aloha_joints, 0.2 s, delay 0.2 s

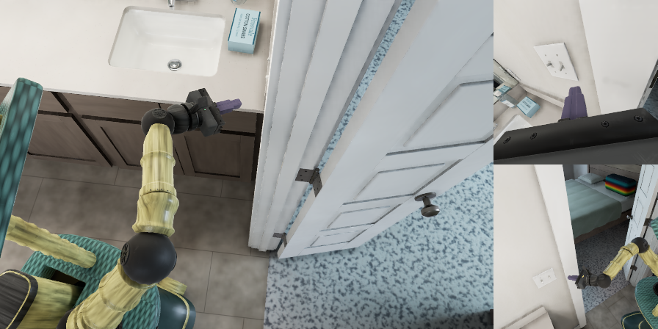R joints -45 39 70 92 69 -64 101, 201 651 1415, 56 75 -35, 78 -62 -8, 0. Torso joints 832. Camera 413 162 2257, -13 37 -92, 93 38 2
[-0.792, 0.673, 1.216, 1.598, 1.205, -1.118, 1.763, 0.00, 0.832]

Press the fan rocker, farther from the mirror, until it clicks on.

[-1.122, 0.862, 1.097, 1.058, 1.313, -1.271, 1.414, 0.00, 0.832]
